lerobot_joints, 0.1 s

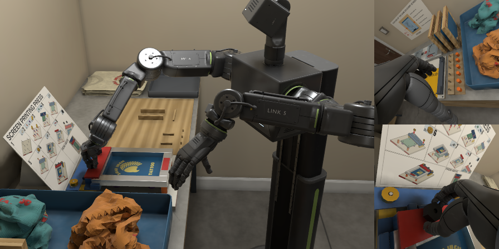R joints 100 20 -132 67 81 -77 124, 630 -254 117, 0 0 -100, 27 -96 0, 34, tips 13 16 104, 20 63 105, 4 63 105, -8 35 48, -18 34 43. L joints 144 65 -128 115 87 -67 49, 501 285 360, 0 0 -100, -100 0 0, 81, tips 13 10 103, 18 -89 104, 3 -90 105, -11 -90 102, -24 -88 86. Torso joints 789. Base. Camera 873 1029 962, -38 -79 -48, -89 45 -2
{"right_j1.pos": 99.9, "right_j2.pos": 20.4, "right_j3.pos": -131.7, "right_j4.pos": 67.2, "right_j5.pos": 81.2, "right_j6.pos": -77.2, "right_j7.pos": 123.6, "right_grip.pos": 43, "right_thumb_x.pos": 12.8, "right_thumb_y.pos": 16.1, "right_thumb_z.pos": 104.2, "right_index_x.pos": 19.9, "right_index_y.pos": 63.3, "right_index_z.pos": 105.4, "right_middle_x.pos": 4.4, "right_middle_y.pos": 63.1, "right_middle_z.pos": 105.3, "right_ring_x.pos": -8.3, "right_ring_y.pos": 34.8, "right_ring_z.pos": 47.5, "right_little_x.pos": -18.0, "right_little_y.pos": 34.3, "right_little_z.pos": 42.8, "left_j1.pos": 144.2, "left_j2.pos": 65.0, "left_j3.pos": -127.7, "left_j4.pos": 115.4, "left_j5.pos": 87.0, "left_j6.pos": -67.1, "left_j7.pos": 48.6, "left_grip.pos": 100, "left_thumb_x.pos": 12.7, "left_thumb_y.pos": 10.3, "left_thumb_z.pos": 103.3, "left_index_x.pos": 17.7, "left_index_y.pos": -89.1, "left_index_z.pos": 104.2, "left_middle_x.pos": 3.3, "left_middle_y.pos": -89.6, "left_middle_z.pos": 105.2, "left_ring_x.pos": -10.5, "left_ring_y.pos": -90.1, "left_ring_z.pos": 102.1, "left_little_x.pos": -23.7, "left_little_y.pos": -87.9, "left_little_z.pos": 85.7, "t1.pos": 788.6, "forward.pos": 0.0, "left.pos": 0.0, "turn_left.pos": 0.0}

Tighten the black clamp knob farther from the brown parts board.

{"right_j1.pos": 103.3, "right_j2.pos": 25.6, "right_j3.pos": -133.8, "right_j4.pos": 77.5, "right_j5.pos": 73.0, "right_j6.pos": -67.3, "right_j7.pos": 114.8, "right_grip.pos": 55, "right_thumb_x.pos": 12.8, "right_thumb_y.pos": 10.8, "right_thumb_z.pos": 104.4, "right_index_x.pos": 19.3, "right_index_y.pos": 66.5, "right_index_z.pos": 104.8, "right_middle_x.pos": 4.4, "right_middle_y.pos": 68.5, "right_middle_z.pos": 104.8, "right_ring_x.pos": -8.3, "right_ring_y.pos": 33.8, "right_ring_z.pos": 50.5, "right_little_x.pos": -18.0, "right_little_y.pos": 33.3, "right_little_z.pos": 45.8, "left_j1.pos": 144.3, "left_j2.pos": 64.9, "left_j3.pos": -127.6, "left_j4.pos": 115.4, "left_j5.pos": 87.1, "left_j6.pos": -67.2, "left_j7.pos": 48.6, "left_grip.pos": 100, "left_thumb_x.pos": 12.7, "left_thumb_y.pos": 10.3, "left_thumb_z.pos": 103.3, "left_index_x.pos": 17.7, "left_index_y.pos": -89.1, "left_index_z.pos": 104.2, "left_middle_x.pos": 3.3, "left_middle_y.pos": -89.6, "left_middle_z.pos": 105.2, "left_ring_x.pos": -10.5, "left_ring_y.pos": -90.1, "left_ring_z.pos": 102.1, "left_little_x.pos": -23.7, "left_little_y.pos": -87.9, "left_little_z.pos": 85.7, "t1.pos": 787.9, "forward.pos": -0.1, "left.pos": 0.0, "turn_left.pos": 0.0}
